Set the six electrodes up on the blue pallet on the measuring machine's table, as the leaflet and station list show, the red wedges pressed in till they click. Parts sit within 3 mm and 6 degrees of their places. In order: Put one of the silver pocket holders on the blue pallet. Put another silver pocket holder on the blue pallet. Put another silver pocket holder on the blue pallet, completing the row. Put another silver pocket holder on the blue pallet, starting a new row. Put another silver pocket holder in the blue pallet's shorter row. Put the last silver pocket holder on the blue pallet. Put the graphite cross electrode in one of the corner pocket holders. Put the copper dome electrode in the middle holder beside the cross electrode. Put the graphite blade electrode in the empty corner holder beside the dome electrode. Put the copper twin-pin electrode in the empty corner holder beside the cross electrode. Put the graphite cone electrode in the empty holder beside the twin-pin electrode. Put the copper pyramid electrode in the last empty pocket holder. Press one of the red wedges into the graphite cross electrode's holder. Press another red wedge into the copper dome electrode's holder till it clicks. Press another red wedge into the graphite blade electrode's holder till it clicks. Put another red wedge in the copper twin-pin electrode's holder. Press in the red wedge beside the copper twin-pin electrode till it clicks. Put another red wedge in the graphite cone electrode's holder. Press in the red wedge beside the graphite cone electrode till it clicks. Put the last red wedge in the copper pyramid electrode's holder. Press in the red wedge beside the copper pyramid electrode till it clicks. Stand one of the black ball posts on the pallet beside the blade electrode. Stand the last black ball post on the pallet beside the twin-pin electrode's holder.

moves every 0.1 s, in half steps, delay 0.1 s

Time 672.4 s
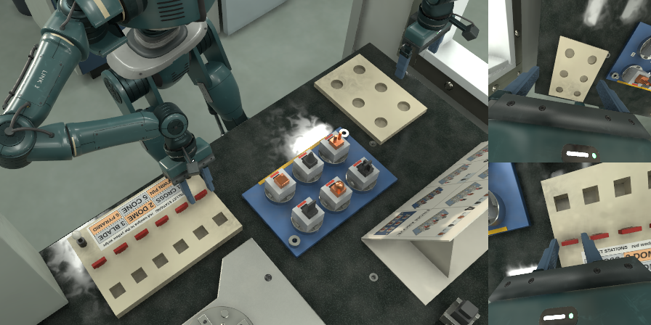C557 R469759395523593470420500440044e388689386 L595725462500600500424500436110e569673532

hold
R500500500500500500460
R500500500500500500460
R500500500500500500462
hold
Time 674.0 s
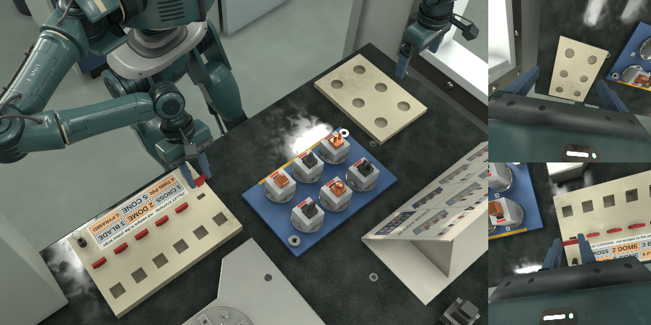C557 R471739395523593470420500440031e387683386 L595725462500600500424500435110e569673532

R595458512
R607484513
R613496515
R615502515
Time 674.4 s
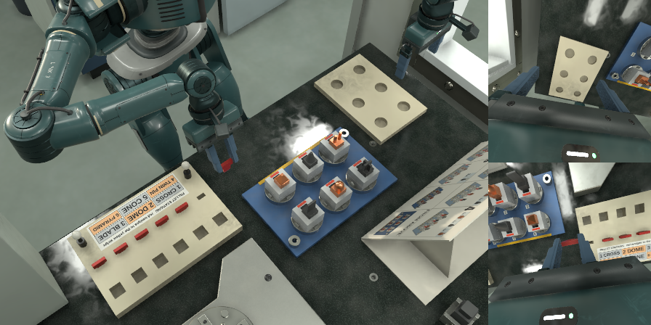C557 R488728397522593470420500440031e407678382 L595725462500600500424500435110e569673532

R615502515
R615502515
R613504515
R615504515
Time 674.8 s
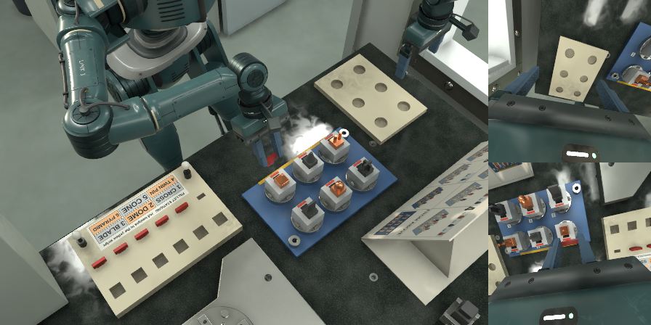C557 R512728401522593470420499440031e431678385 L595725462500600500424500435110e569673532

R613504513
R613502513
R613504513
R613506513
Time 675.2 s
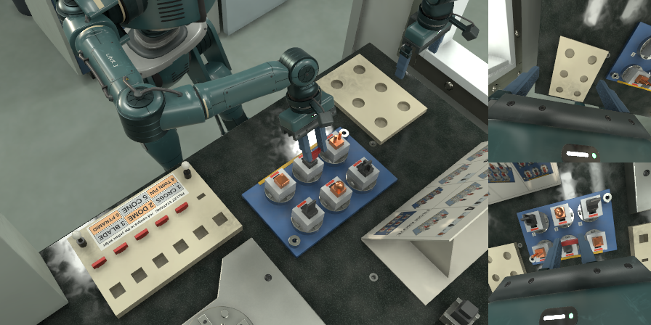C557 R536729404522593470420500440031e453678394 L595725462500600500424500435110e569673532

R609512511
R589526510
R562540505
R532542501498500498500
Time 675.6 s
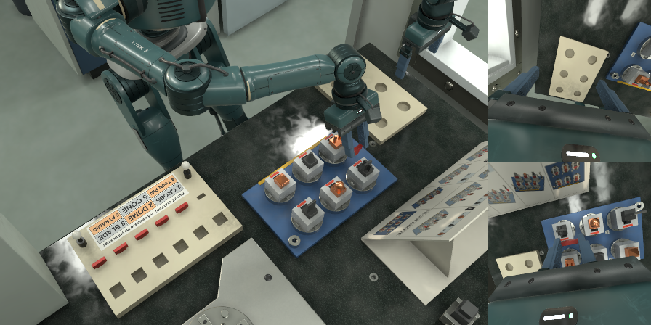C557 R558731407522593471420500440031e471681410 L595725462500600500424500435110e569673532

R512534497
R502520496
hold
hold
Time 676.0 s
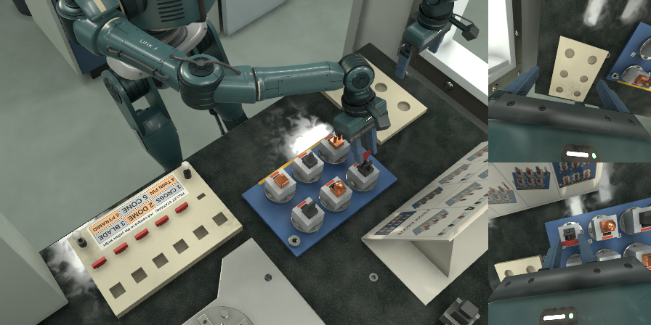C557 R562738408523593470420500440031e475684415 L595725462500600500424500436110e569673532

hold
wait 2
R498502498
hold
hold
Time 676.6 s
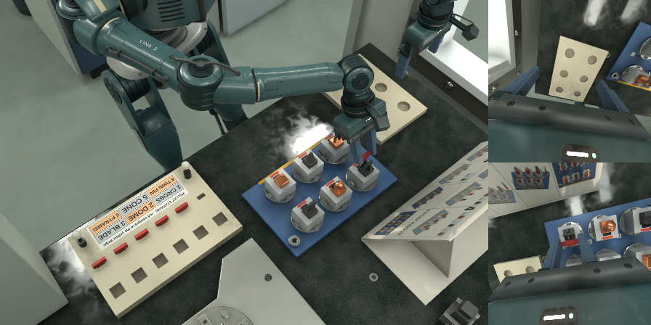C557 R562738407523593470420500440031e475684415 L595725462500600500424500435110e569673532

hold
R500512502
R500524504
R500534504
R500536502
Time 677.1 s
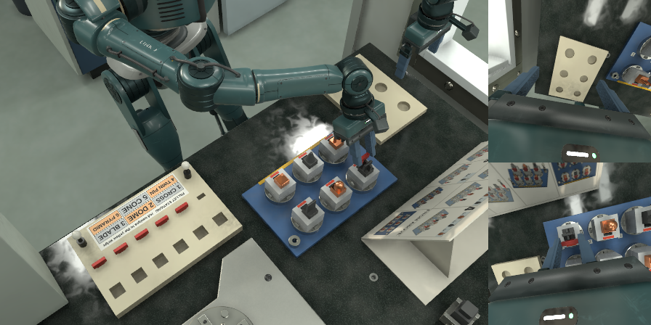C557 R562741408523593470420500440031e475686415 L595725462500600500424500435110e569673532

R498538500
R498536500
R500530500
R500530500
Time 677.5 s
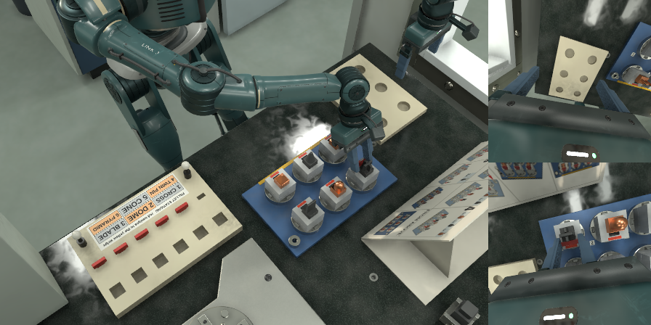C557 R562747408523593470420500440031e475689415 L595725462500600500424500435110e569673532

R500532500
hold
R500516500
R500506500
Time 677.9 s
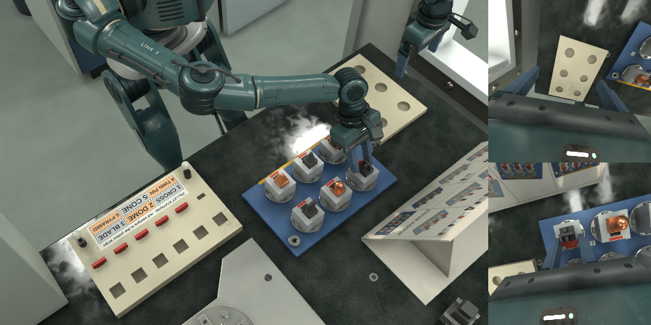C557 R562748408524592469420500440031e475690416 L595724462501600500424500436110e569673532

R500496500
R500490500
R500488500
hold
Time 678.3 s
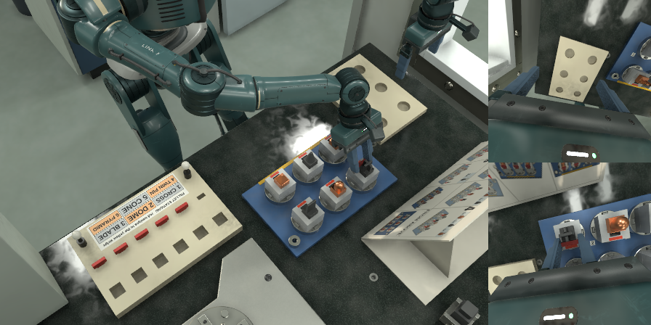C557 R562748408523593470420500440031e475689415 L595725462500600500424500435110e569673532

hold
R500496500
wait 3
R500502500
R500506500
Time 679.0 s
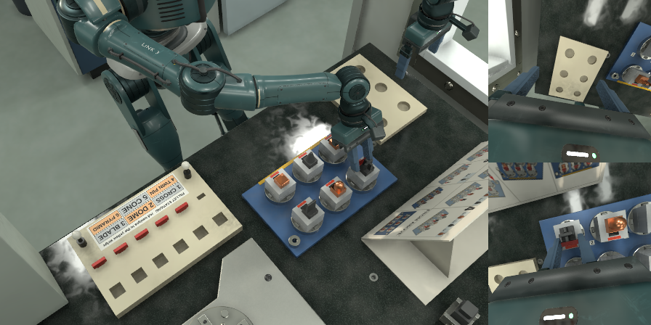C557 R562747408523593470420500440031e475689415 L595725462500600500424500435110e569673532

R500508500
R500508500500500500513
hold
hold
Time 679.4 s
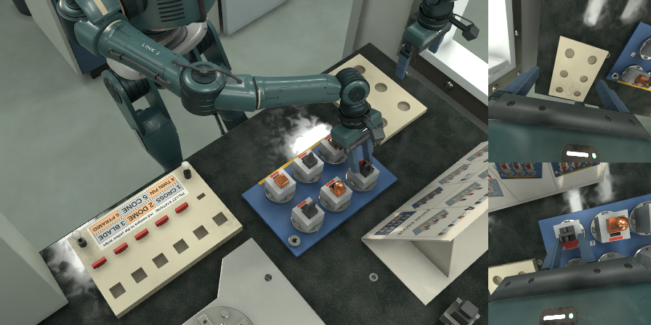C557 R562748408523593470420500440033e475689416 L595725462500600500424500436110e569673532

hold
R500498502
R500486502
R500470500
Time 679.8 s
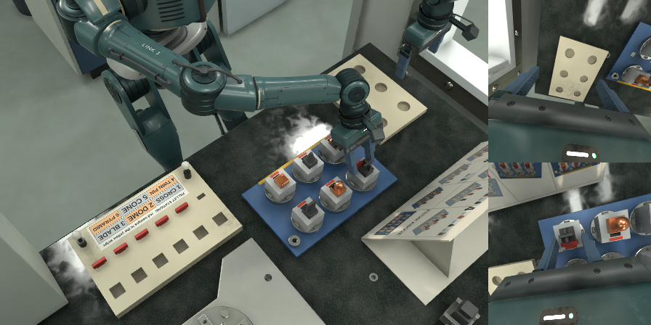C557 R562748408523593470420500440044e475689416 L595725462500600500424500436110e569673532

R500452498
R498438498
R480442497
R458454490
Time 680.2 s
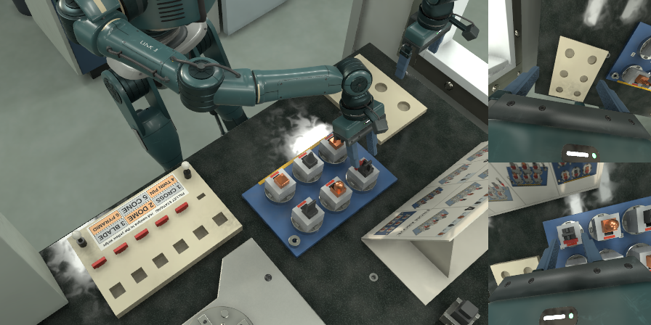C557 R562739408523593470420500440044e474685414 L595725462500600500424500435110e569673532

R429474483
R405488480502500502500
R391498479504500504500
R389502477
